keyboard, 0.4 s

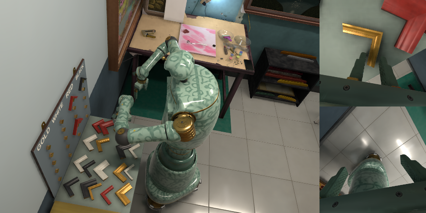R 27 1397 1377, 0 100 -1, 56 0 83, 110. L -81 1357 1034, -10 99 -9, -60 1 80, 28. Base. Camera 1389, 9 74 67, 99 -12 0

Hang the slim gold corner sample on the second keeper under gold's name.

L> f13
